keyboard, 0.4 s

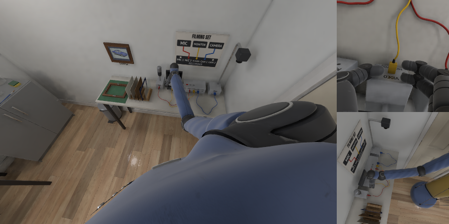R 45 864 866, -2 100 6, -100 -2 2, 34, tips 0 -29 159, 15 27 160, -15 28 160. Base. Camera 931, 0 84 55, 100 0 0

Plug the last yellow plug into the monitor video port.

> a4 r61 s30 i9 e2 j3
